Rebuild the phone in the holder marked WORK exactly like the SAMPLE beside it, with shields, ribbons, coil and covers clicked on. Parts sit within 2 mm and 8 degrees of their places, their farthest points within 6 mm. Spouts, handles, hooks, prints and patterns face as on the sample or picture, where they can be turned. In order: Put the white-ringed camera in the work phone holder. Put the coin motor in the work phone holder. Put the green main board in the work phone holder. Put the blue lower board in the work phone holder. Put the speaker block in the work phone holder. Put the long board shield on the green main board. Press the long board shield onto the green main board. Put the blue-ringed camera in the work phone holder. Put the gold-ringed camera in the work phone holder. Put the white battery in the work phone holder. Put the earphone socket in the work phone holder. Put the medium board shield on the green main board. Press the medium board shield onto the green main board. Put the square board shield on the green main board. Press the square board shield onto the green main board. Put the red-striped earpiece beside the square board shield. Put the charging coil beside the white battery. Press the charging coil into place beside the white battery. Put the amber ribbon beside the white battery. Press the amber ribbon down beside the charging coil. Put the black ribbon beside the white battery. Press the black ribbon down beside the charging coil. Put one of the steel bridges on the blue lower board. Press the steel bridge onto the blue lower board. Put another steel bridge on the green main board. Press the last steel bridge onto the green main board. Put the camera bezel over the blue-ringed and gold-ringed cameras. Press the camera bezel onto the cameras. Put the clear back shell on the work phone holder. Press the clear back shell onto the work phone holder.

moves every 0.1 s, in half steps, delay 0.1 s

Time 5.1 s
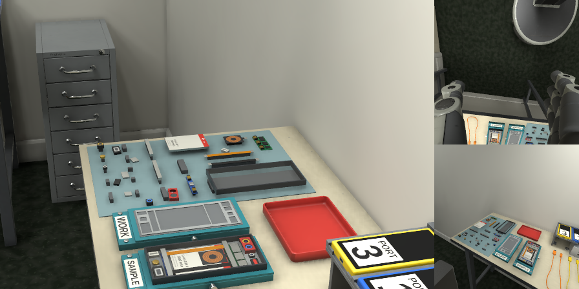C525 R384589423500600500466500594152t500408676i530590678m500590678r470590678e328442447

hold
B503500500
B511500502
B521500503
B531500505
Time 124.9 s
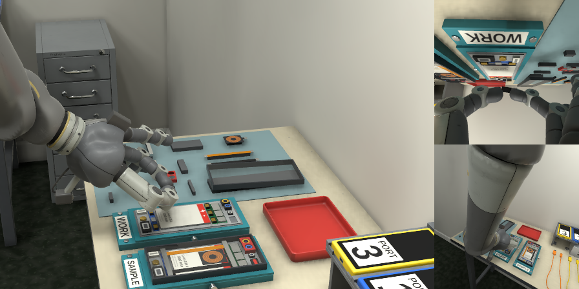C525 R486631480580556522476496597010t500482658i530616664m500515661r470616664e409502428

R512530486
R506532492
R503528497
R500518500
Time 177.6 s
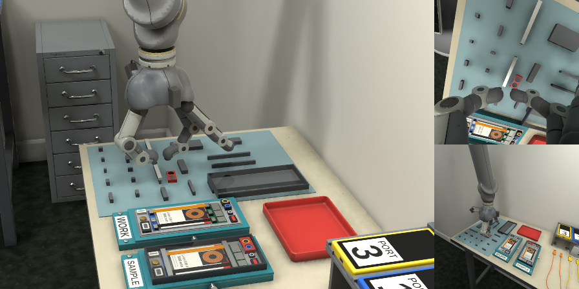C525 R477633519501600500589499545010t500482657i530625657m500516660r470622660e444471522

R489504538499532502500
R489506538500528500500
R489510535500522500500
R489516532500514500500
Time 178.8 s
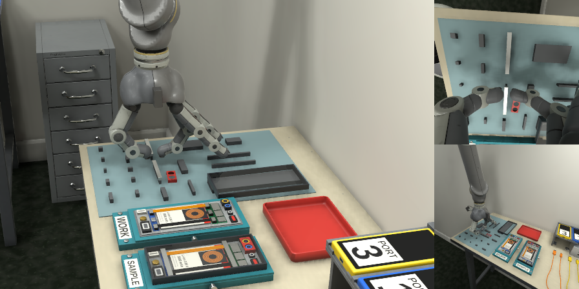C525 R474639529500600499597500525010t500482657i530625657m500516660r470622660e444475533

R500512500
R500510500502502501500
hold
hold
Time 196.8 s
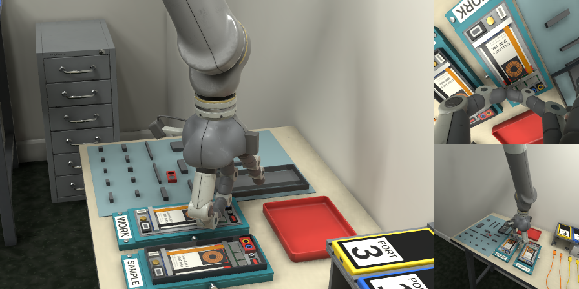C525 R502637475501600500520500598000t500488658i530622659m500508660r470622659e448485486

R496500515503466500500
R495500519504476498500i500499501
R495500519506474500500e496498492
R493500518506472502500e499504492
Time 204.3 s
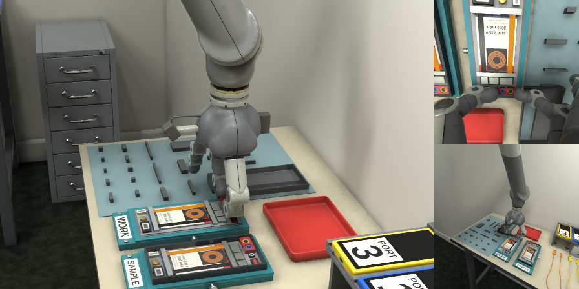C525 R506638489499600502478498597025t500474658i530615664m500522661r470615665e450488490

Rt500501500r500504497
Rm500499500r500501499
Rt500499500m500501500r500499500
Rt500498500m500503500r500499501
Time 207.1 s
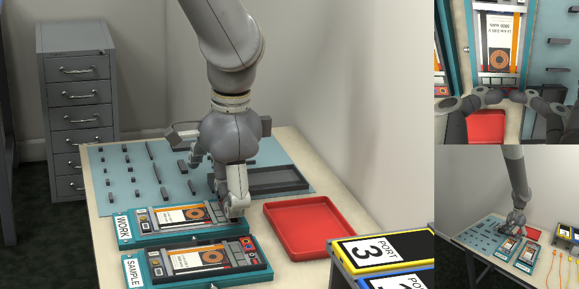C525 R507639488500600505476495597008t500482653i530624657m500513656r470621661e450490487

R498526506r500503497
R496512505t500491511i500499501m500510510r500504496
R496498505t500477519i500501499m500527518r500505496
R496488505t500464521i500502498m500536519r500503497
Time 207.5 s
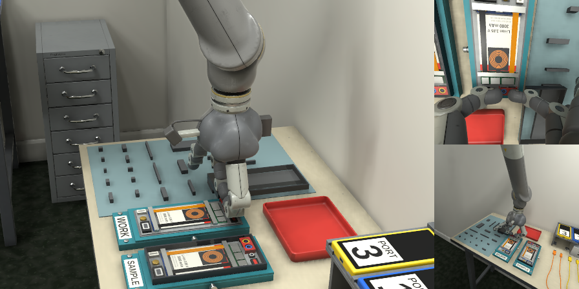C525 R507637489499600505476495597021t500476662i530623659m500520666r470622660e449489487

R496486502t500463517i500502498m500536515r500505496
R500486500t500469509m500528507r500502498
R503484500t500475504i500501499m500512502
R507482501t500478501m500504501
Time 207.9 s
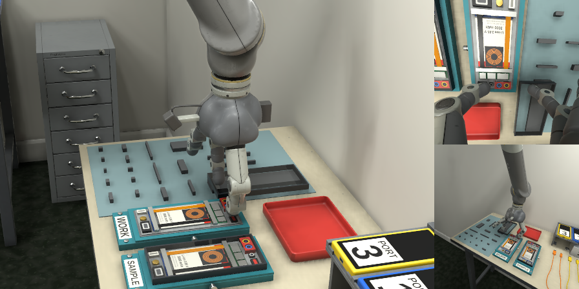C525 R507633489499600504476495597087t500444677i530624657m500555678r470624657e448485488

R510484516t500495499m500499500
R512486523t500504500
R515490526498500499500t500506500
R516494524
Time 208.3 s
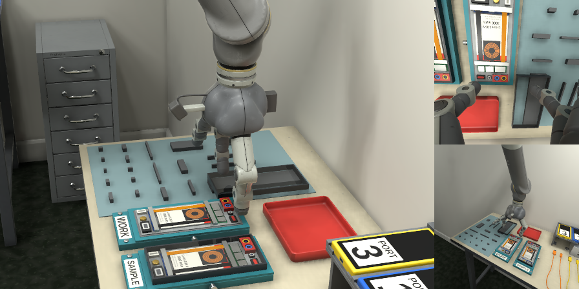C525 R510630494499600504476496597090t500442676i530625657m500554678r470624657e448484490

R513496524497500500500
R515498526497498500500
R515498526t500501500
R515500526498500499500
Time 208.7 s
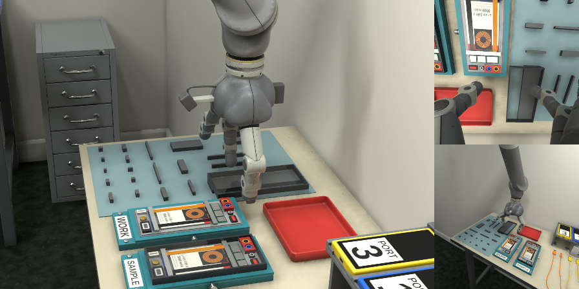C525 R513629500499600503475497597088t500443676i530625657m500554678r470624657e450485495

R515500526
R515500526498500499500
R515502526
R516502524498500499500
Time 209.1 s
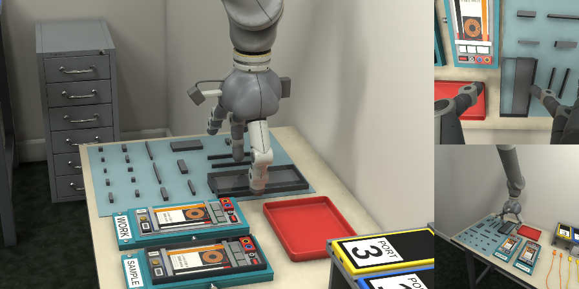C525 R516629505500600502476498597088t500443676i530625657m500554678r470624657e451486499

R515504526
R515506526497498500500
R515508523
R510510516
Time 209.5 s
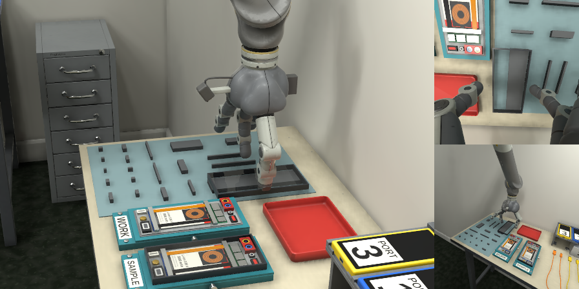C525 R520631511500600500475500597088t500443676i530625657m500554678r470624657e452489504

R504514508
R502510504
hold
hold
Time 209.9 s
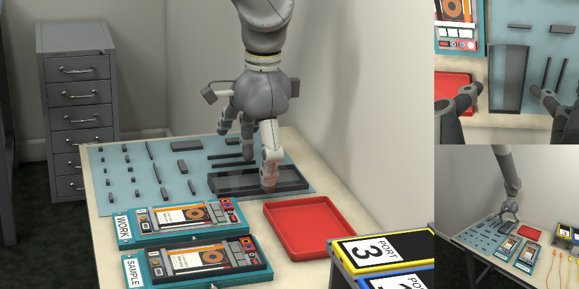C525 R520633512500600500475500597088t500443676i530625657m500554678r470624657e453491505

hold
R500510500
R500520500498502499500
R500522500
R499518502
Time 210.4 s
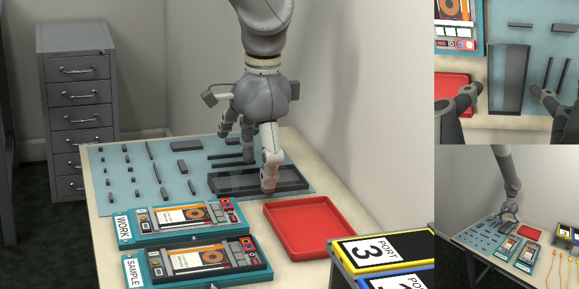C525 R520636512500600500476500597088t500443676i530625657m500554678r470624657e454493506

hold
R500502500
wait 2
Rt500505500m500495500
hold
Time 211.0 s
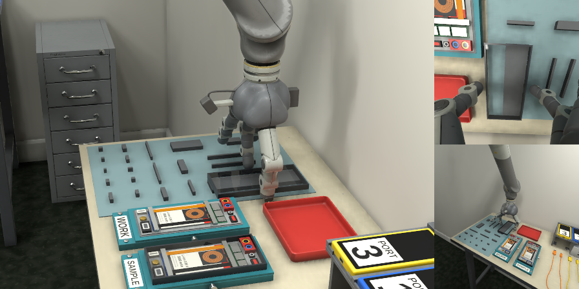C525 R520637512500600500476500597088t500443676i530625657m500554678r470624657e454494506

Rt500505500m500495500
Rt500505500m500495499
Rt500505499m500495498
Rt500505497m500495496
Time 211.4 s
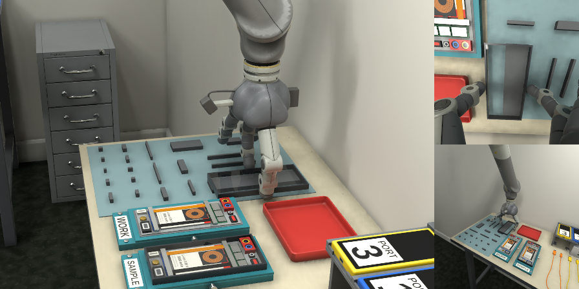C525 R520637512500600500476500597076t500449676i530625657m500548678r470624657e454494506

Rt500502500i500499501m500495500
Rt500503501i500494505m500492501r500494505
R500492500i500493506r500493506
R498480499t500506500i500492506m500491496r500492506
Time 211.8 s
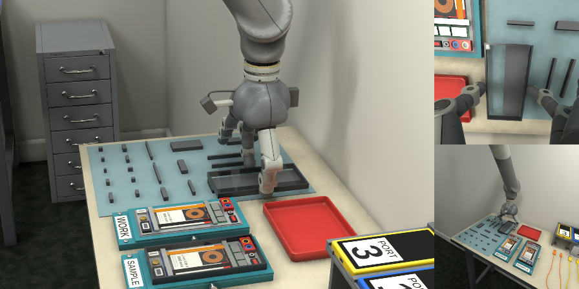C525 R520637512500600500476500597074t500449676i530620661m500546677r470620661e454494506

R491470489t500507500i500492506m500492496r500492506
R477466475t500506500i500492506r500492506
R460470458i500493505m500493499r500492505
R442482441i500493505m500493499r500493504
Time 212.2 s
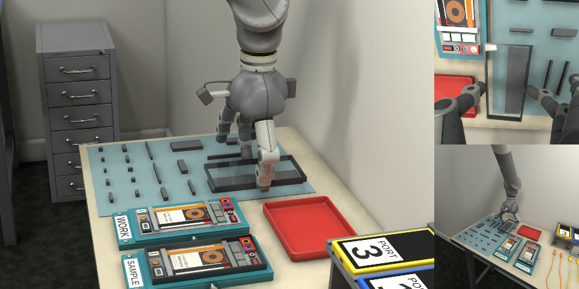C525 R515630506501600500476501597073t500449676i530611668m500546675r470611668e451485502

R433492428
R430498425
R432500429
R441502437e481478463
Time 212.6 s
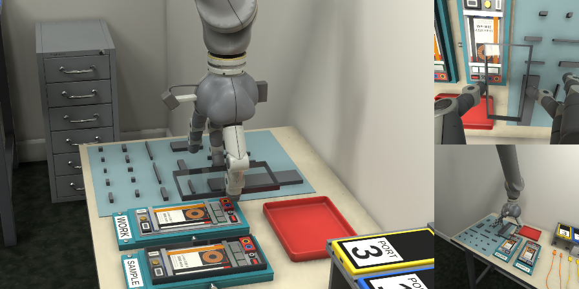C525 R500629490501600500476500597073t500449676i530606671m500546675r470606670e446477491

R450508447r500499501e486488470
R461512459e491498474
R474516472e497504482
R486518486e503510490
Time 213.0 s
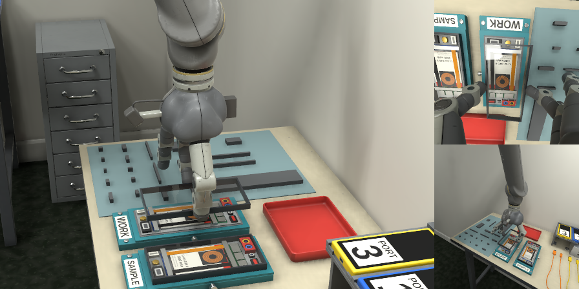C525 R492631481501600500476500597073t500449676i530606671m500546675r470606671e443476485

R495516496e505512497
Re503506500
hold
hold
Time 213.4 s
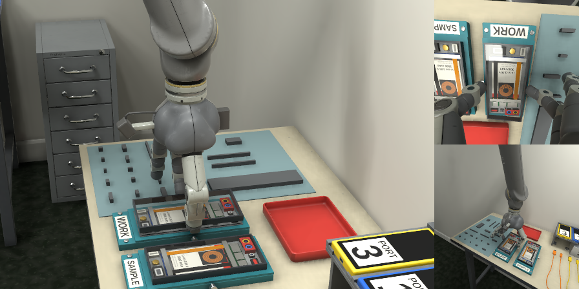C525 R491634480500600500476500597073t500449676i530606671m500546675r470605671e444477485

hold
R500504500
R500508500500502500500
R500510500
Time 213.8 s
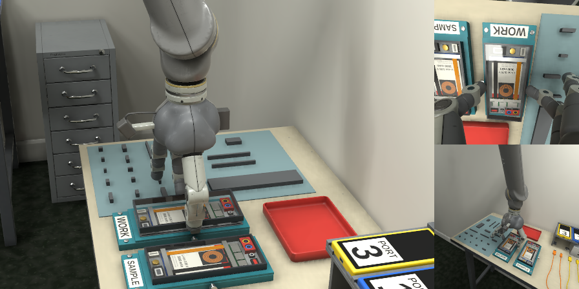C525 R491635480500600500476500597073t500449676i530606671m500546675r470605671e444478485

R500510500
hold
hold
Rt500504499m500494499
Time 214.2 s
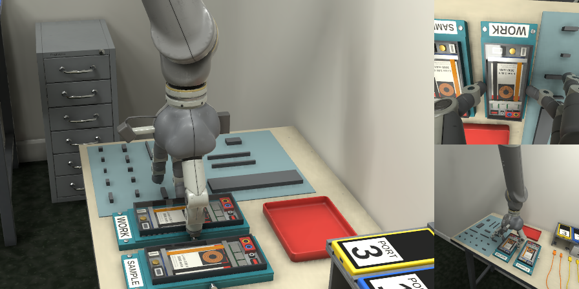C525 R491635480501600500476501597073t500450676i530606671m500546675r470605671e445479485

Rt500501500m500498500
Rt500499500m500501501
Rt500498500m500502503
Rt500496500m500503503
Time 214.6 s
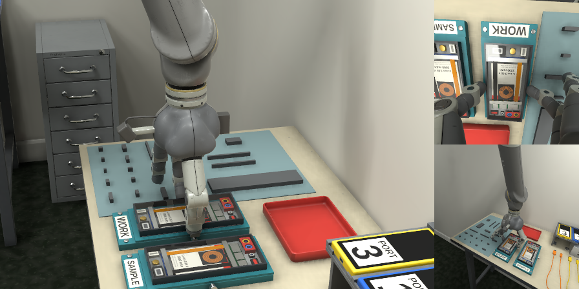C525 R491636480500600500476501597077t500448676i530606671m500549677r470605671e445479485

Rt500495500m500503502
Rt500497500i500503498m500504501r500503498
Rt500499500i500511493m500502500r500511493
R500498500t500501500i500514490m500501500r500514490
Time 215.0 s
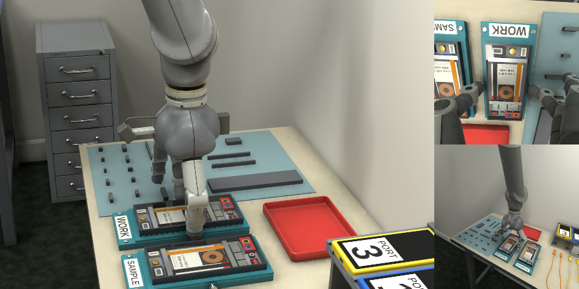C525 R491636480500600500476500597084t500445676i530614666m500552678r470612667e445479485

R500492500i500511491r500513490
R499484502i500505496r500509493
R499482502i500508493r500506495
R500486500
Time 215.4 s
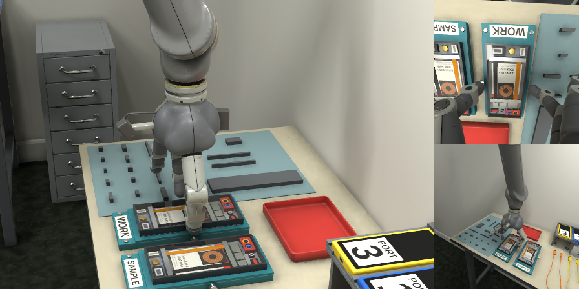C525 R491633480501600500476500597083t500446676i530622660m500552678r470623658e444477485

R501492498i500504496
Ri500502498
hold
Ri500504496
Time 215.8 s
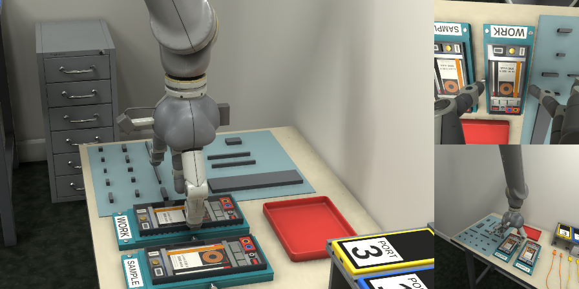C525 R491632480500600500476500597082t500446676i530622659m500552678r470624657e443476485

Rt500504500i500503497m500496500
R500502500t500511492m500488490
R500504500502500501500t500512490m500488490
R500506500t500512486i500503497m500487484
R501506498t500508489m500496492
R500506500t500502495m500496493
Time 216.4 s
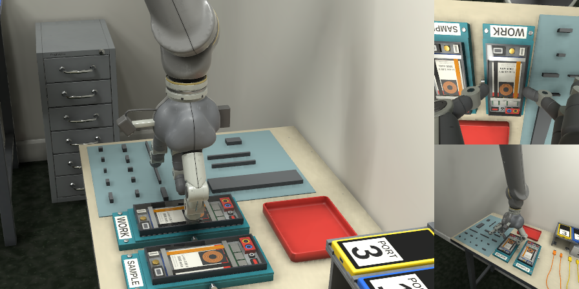C525 R491633480500600500476500597051t500461663i530621660m500535663r470624657e444477484

R500506500t500500499
R500506500t500499499
R500506500t500501498
R499508502503500500500t500502497
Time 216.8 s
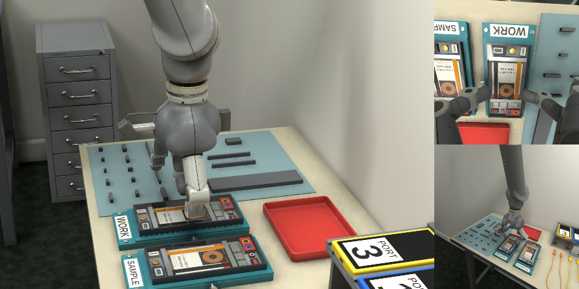C525 R491634480500600500476500597048t500462659i530621661m500534660r470624657e444478484

R499508502t500500503i500503497m500496499
R498506499t500505502i500501499m500489497r500495504
R501504498t500501500i500504496m500500501r500501500
R500506500
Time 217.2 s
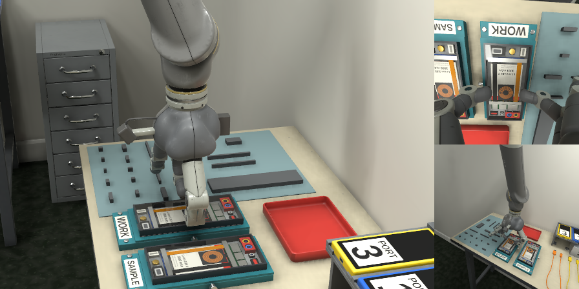C525 R491636480500600502476498597040t500465660i530619662m500528658r470622659e444480483

R500508500t500499498i500503497m500506502
R500510500i500503497
R500514500500498500500i500503497
R500518500i500503497
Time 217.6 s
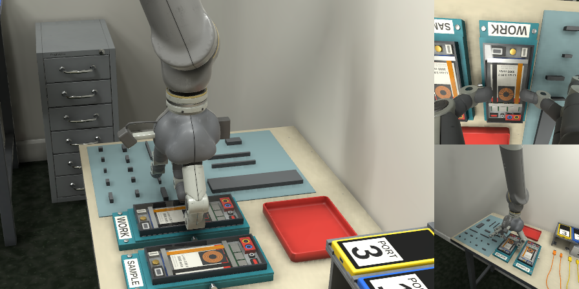C525 R491637480500600502476498597045t500465657i530618663m500533660r470625657e445481482

R500524500i500503497
R499528502
R499530502t500499502m500500502
R499530502t500499503m500500503
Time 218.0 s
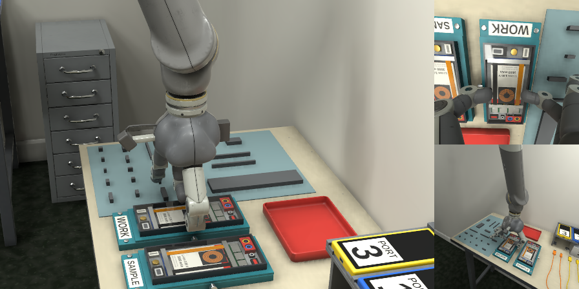C525 R491638480501600501476499597046t500465655i530616665m500534657r470625657e446482483

Rt500499504i500506495m500500504
Rt500499505m500500505
hold
R500526503t500496509i500505496m500505511
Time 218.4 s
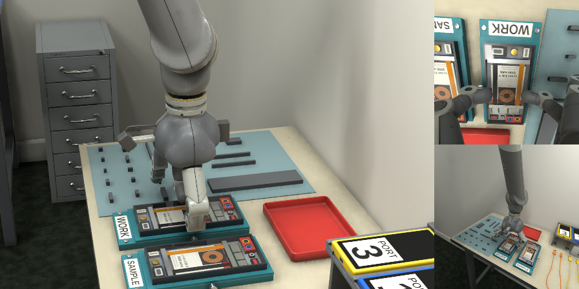C525 R491638480501600501476500597046t500465655i530618663m500534657r470625657e446482483

R500514503503500503500t500488518i500505496m500516524
R500502503t500472522i500505496m500522524
R500498500t500470517i500504496
R500502500t500472509m500532511
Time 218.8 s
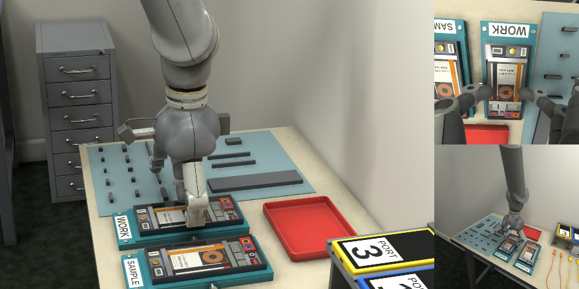C525 R491633480500600502476498597055t500454675i530623659m500532677r470625657e444478482

R497492503t500483502i500503497m500533505
R497472510t500499498m500535503
R496444507t500506498m500516498e482454521
R499418502m500496496e469438521
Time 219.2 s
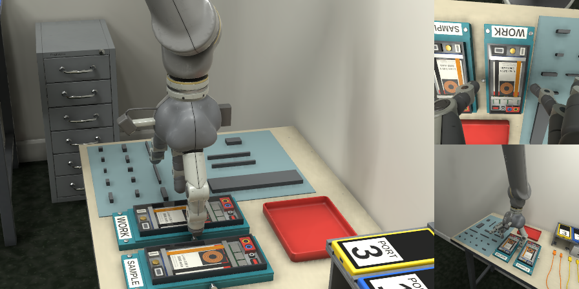C525 R491626481500600502476498597104t500439677i530622659m500566682r470625657e441472483

R494408500497500500500t500503499i500504496m500490497e460432513
R484412500e454432511
R459438505m500497499
R440468509
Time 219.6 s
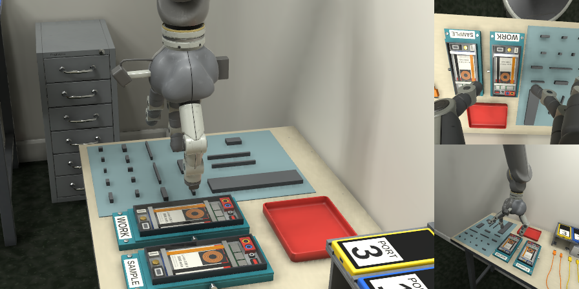C525 R488609481500600501476499597091t500442676i530622659m500556679r470625657e431458486

R440488509i500503498
R450498507500500500500
R464502506
R475502505499500502500
